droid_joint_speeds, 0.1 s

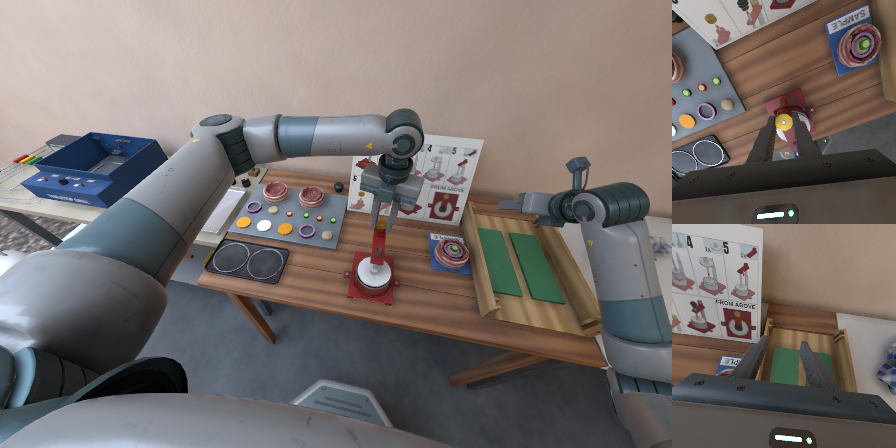R joints 28 39 -8 116 -147 89 22, 692 -396 192, 71 0 -71, -1 -100 0, 60. L joints 84 13 -84 100 -95 95 72, 553 -27 188, 0 0 -100, -24 -97 0, 29. Torso joints 803. Base. Camera 133 13 664, 64 13 -76, 20 -98 0

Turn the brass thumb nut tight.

[0.00, 0.00, 0.00, 0.00, 0.00, 0.00, 0.00, 0.53, 0.04, 0.00, -0.05, 0.00, 0.03, -0.04, -2.05, 0.80, 0.000, 0.000, 0.000, 0.00]
